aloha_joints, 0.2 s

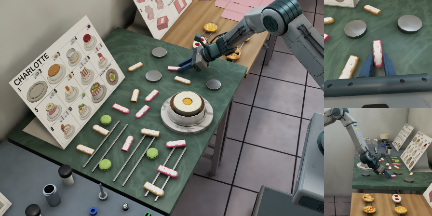R joints 22 56 -11 91 -74 -41 -133, 718 -228 17, 76 21 -62, 26 -97 -1, 22. Torso joints 539. Base. Camera 319 898 1065, 27 -62 -74, -92 -39 -1
[0.381, 0.974, -0.189, 1.585, -1.288, -0.710, -2.318, 0.20, 0.539, 0.000, 0.000, 0.000]

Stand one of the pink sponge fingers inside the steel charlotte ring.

[0.374, 0.927, -0.185, 1.625, -1.292, -0.694, -2.252, 0.20, 0.539, 0.000, 0.000, 0.000]
